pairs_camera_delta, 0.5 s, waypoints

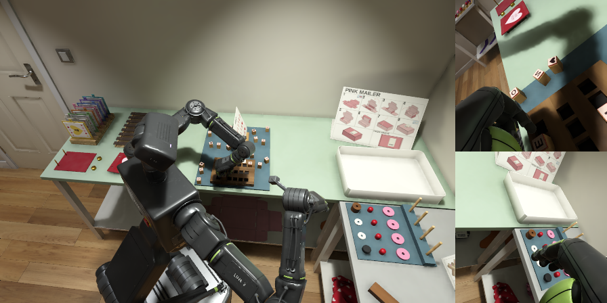R 262 211 925, 2 70 72, 78 -46 42, 96, tips 15 -12 123, 21 106 124, 4 106 125, -13 107 122, -28 104 102. L -19 112 1345, 1 70 71, 99 7 -8, 15, tips 15 -26 124, 15 -68 125, 6 -44 70, -10 -41 63, -22 -40 56. Base. Camera 1107, -2 -70 -72

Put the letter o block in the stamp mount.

R: position x=-1 y=+0 z=+0 | L: position x=-80 y=-13 z=-13 rotation rx=+0.2 ry=+0.0 rz=+0.0 thumb thumb_x=+0 thumb_y=+0 thumb_z=+0 index index_x=+0 index_y=+0 index_z=-1 middle middle_x=+0 middle_y=+0 middle_z=+3 ring ring_x=+0 ring_y=+0 ring_z=+1 little little_x=+1 little_y=+0 little_z=+3 | base forward=+0 left=+0 turn_left=+0.0
